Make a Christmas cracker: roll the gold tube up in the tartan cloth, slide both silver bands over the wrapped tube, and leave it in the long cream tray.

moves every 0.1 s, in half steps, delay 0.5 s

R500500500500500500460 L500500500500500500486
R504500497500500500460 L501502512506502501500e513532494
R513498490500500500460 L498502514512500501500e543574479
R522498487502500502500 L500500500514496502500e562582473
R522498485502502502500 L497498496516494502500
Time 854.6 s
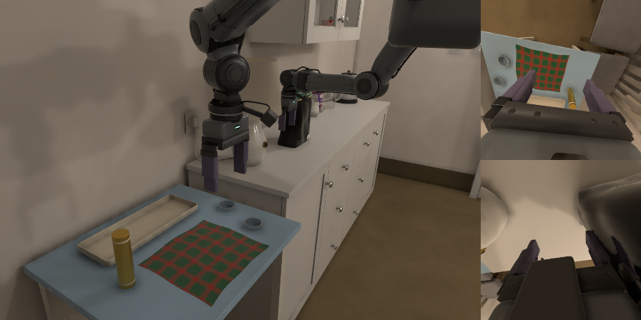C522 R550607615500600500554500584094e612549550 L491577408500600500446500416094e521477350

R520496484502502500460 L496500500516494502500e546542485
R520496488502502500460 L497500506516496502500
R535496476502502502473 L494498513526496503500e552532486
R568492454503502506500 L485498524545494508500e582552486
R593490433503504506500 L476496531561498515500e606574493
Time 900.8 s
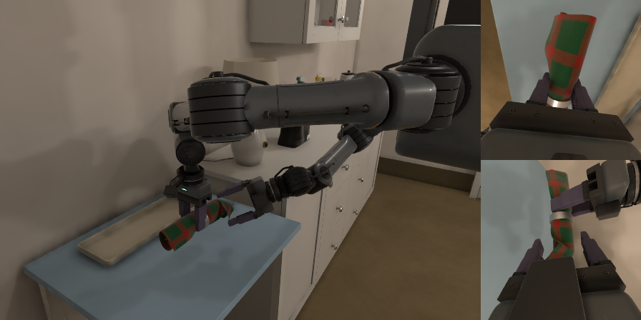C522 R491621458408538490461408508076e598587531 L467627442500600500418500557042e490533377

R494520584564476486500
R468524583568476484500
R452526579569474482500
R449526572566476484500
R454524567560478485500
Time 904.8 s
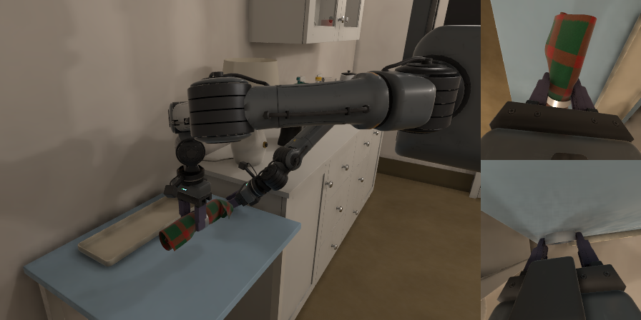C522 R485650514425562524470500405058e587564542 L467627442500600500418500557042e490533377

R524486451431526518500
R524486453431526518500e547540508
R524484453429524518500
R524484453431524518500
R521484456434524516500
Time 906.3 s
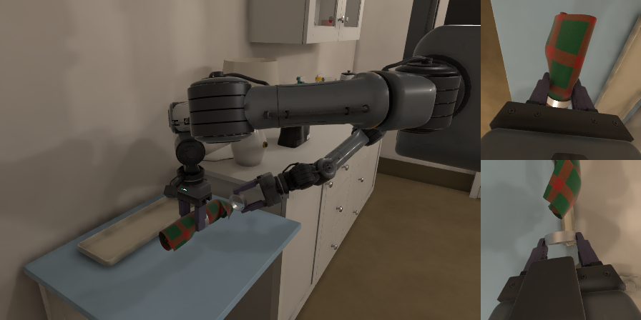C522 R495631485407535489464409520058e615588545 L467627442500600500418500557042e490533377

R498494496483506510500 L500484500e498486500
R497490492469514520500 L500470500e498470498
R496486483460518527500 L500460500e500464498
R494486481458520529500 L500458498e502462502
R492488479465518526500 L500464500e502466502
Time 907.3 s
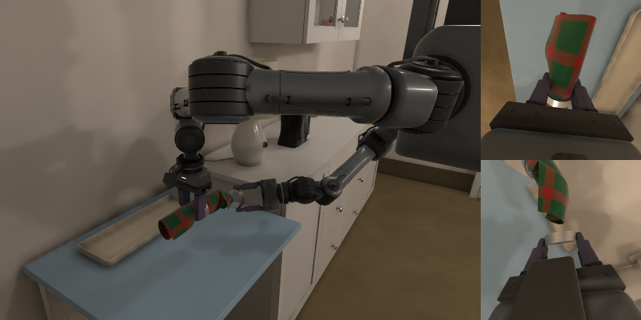C522 R494627481401510496489417555058e617598533 L467618442500600500418500557042e490525377

hold
hold
hold
L498500500
hold
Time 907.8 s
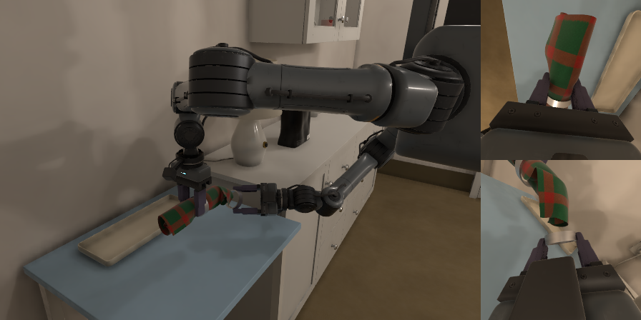C522 R492626478400503500498423563058e617602524 L467615442500600500418500557042e490523377

hold
hold
hold
hold
R491494489493502505500
R481488477489506509500
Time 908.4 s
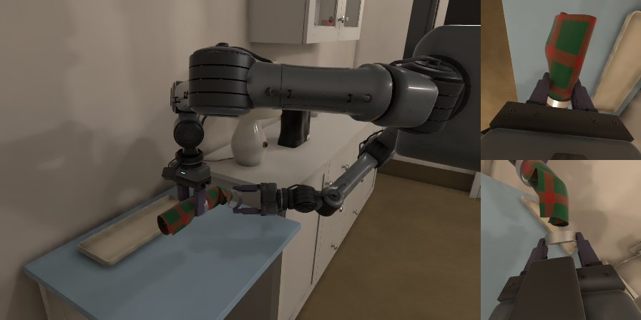C522 R492626478400503500498423563058e617602524 L467615442500600500418500557042e490522377

R479490471489506507500
R485496472491504505500 L500498498
R491494479498502502500
R492488479504498497500
R492474487522490485500
R490464497540482473500e478458580
R490462503548478468500e471444587
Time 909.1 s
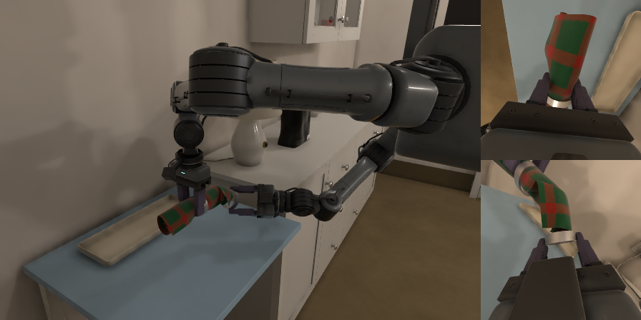C522 R489624474400498503503427568058e614604518 L467615442500600500418500557042e490522377

R488466497548478468500e467444569
R484476486540482473500e463454540
R477488477531486478500
R474494469518490486500
R472498464507496495500
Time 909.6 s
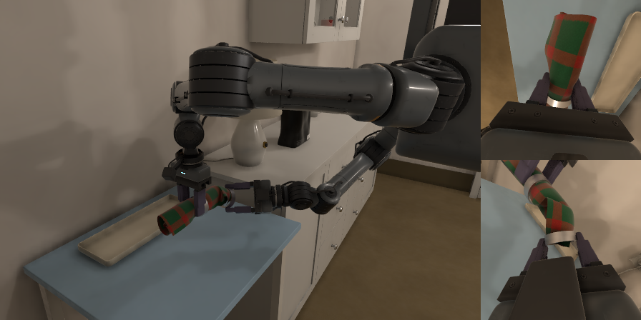C522 R487619470400508498492418557058e610600523 L467615441500600500418500557042e490522377

R476502467
R483502472
R492502485
hold
hold
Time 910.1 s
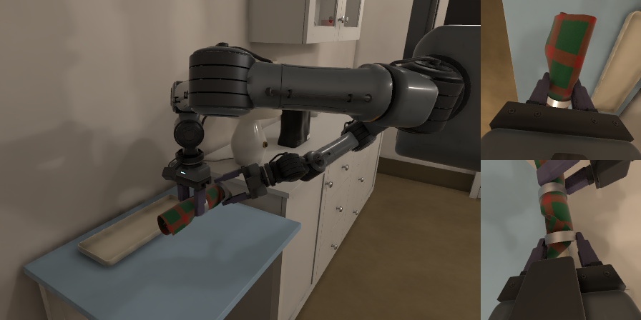C522 R481614465406534489465409524058e598589529 L467615442500600500418500557042e490522377

hold
hold
hold
R500500500500500500518
hold
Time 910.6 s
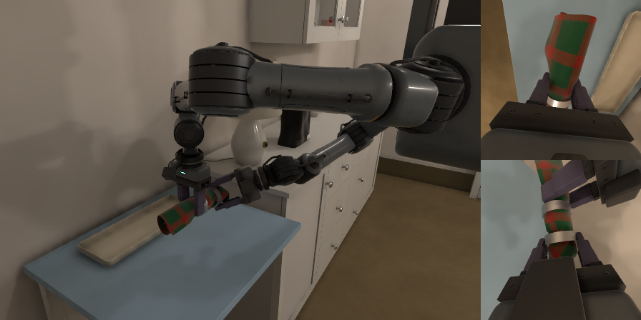C522 R477614460406534490465409524058e596589525 L467615442500600500418500557042e490522377

hold
hold
hold
hold
R512496501
R534488504
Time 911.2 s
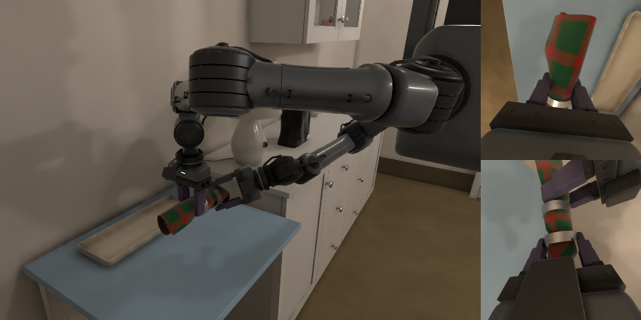C522 R477614460406534489465409524067e596589525 L467615442500600500418500557042e490522377

R553482510
R567476514
R572472523 L489506511502500502500
R569474533e542492553 L466516528505500509500
R560476538e540488551 L446526546508498513500
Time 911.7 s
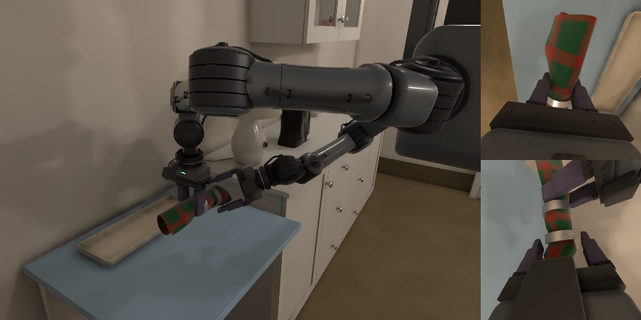C522 R479613460406534490465409524076e597589526 L467615442500600500418500557042e490522377

R550478536e539488545 L433534556510498515500
R535484526 L424538561512498518500
R517494512 L422540565514498520500
R502498502 L420538565513498522500
L420538565513498522500e499530558
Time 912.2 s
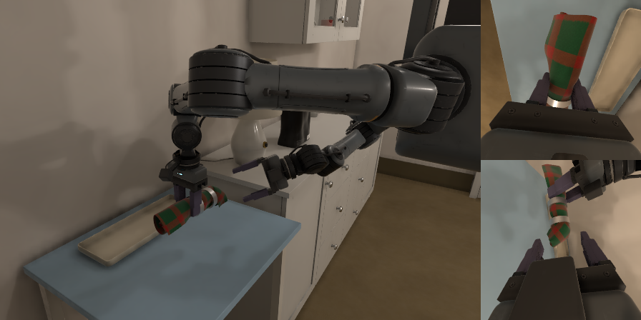C522 R498607466406534489465410524076e607589538 L462618446496600503418495556042e490523379

L422538565514498520500e502532563
L422538565514496520500
L428542548510498517500
L441544525506498513500
L451546502
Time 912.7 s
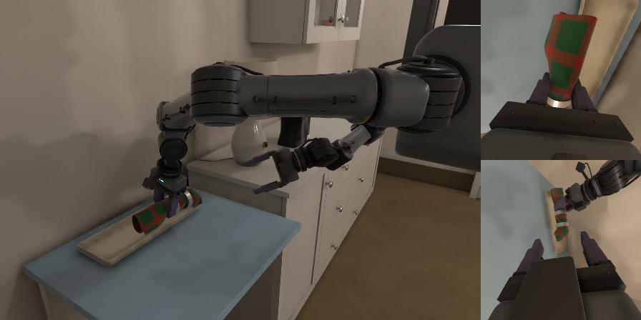C522 R504604470406534489465409524076e613588544 L439630465478596514419474553042e489532397

L461544487504500502500
L472536482
L480528485
L487518492
hold
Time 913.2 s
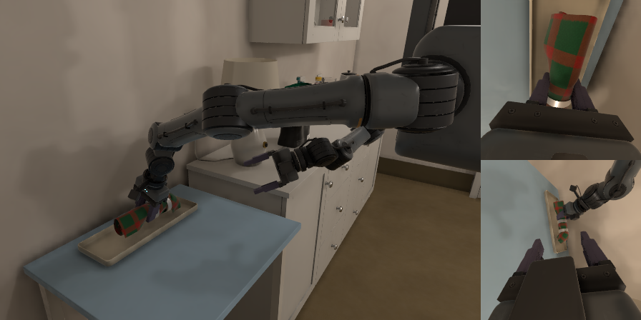C522 R504604470406534490465409524076e613588544 L423640476466592521422460549042e491542410

L498502498
hold
hold
hold
hold
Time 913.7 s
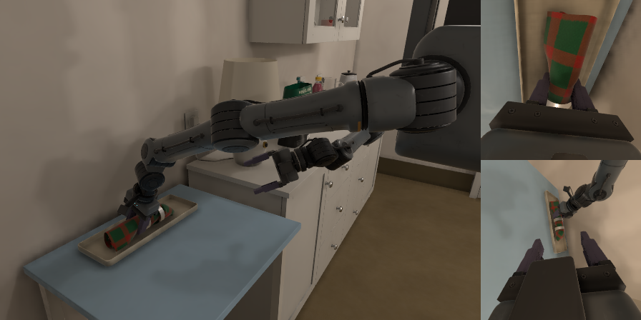C522 R504604470406534490465409524076e613588544 L417648472466591522423459549042e495551417

hold
L502500502
hold
L500500500
hold
L500500500500500500511
hold
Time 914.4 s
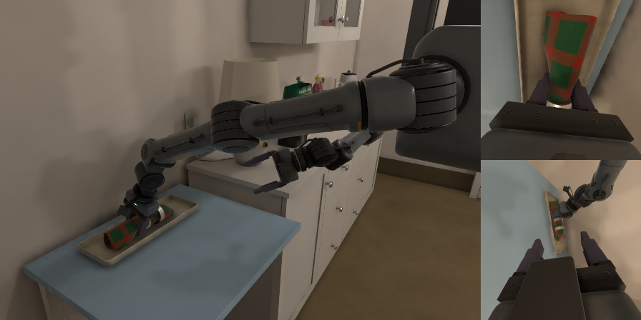C522 R504604470406534489465409524076e613588544 L417648472466591522423459549042e495551417

hold
hold
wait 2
L500496498
L509476493
L518452488
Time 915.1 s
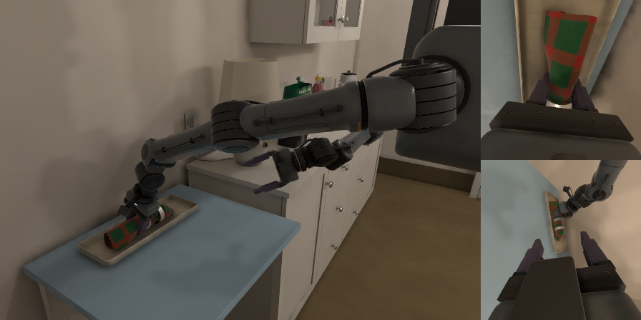C522 R504604470406534489465409524076e613588544 L417648472466591522423459549048e495551417

L526434481
R500500500 L539428475498500500517e481434421
L550432470e487438422
L554440466e496452419
L552450466e499462429
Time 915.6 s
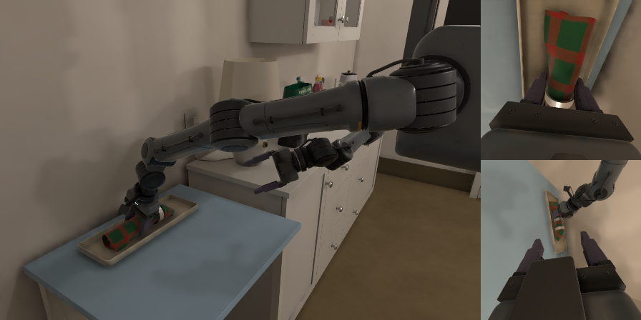C522 R504604471406534490465409524076e613588544 L418646472466591522423459549053e493549414

L544460471
L526480485
L508494497
hold
hold
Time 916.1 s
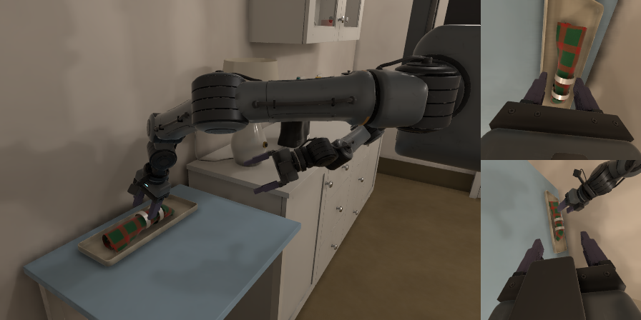C522 R504604470406534489465409524076e613587544 L429628465465591522423459549056e489533392

hold
hold
L500500500
hold
hold
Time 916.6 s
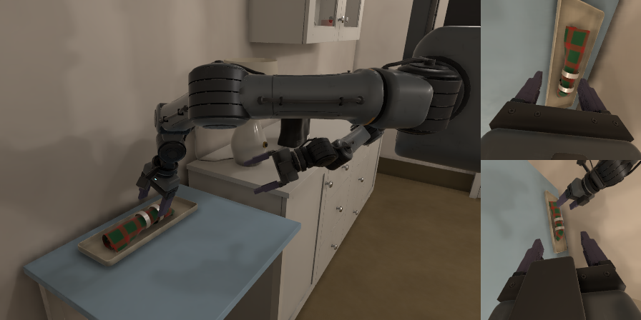C522 R504604471406534490465409524076e613588545 L435623461466591521423459549070e489529385

hold
hold
hold
hold
hold
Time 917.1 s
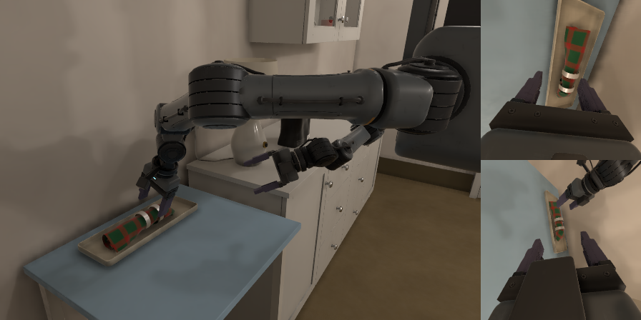C522 R504604470406534489465409524076e613588544 L435623461466591521423460549070e489529385

hold
hold
hold
hold
hold
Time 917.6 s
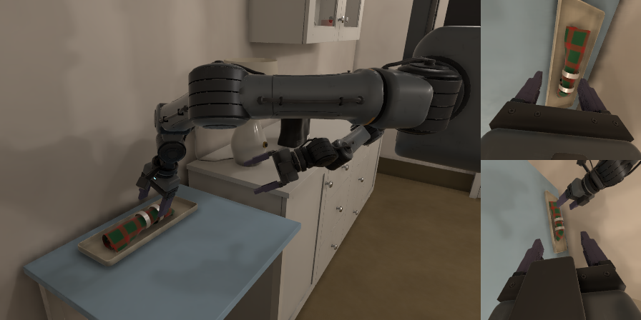C522 R504604470406534489465409524076e613588544 L435623461466591521423460549070e489529385

done
